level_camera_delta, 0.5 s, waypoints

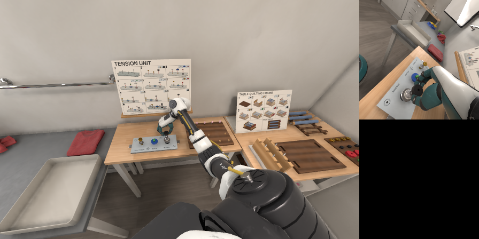R -79 575 504, -1 100 0, -98 -1 -21, 24, tips 17 27 125, 24 65 126, 6 66 125, -10 43 56, -22 42 51. Base. Head -37 41. Camera 1483, 1 67 74, 100 -1 0

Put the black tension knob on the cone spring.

R501510500500500500485t501515496i499492498m500494498r500500500l500500500 B500500500
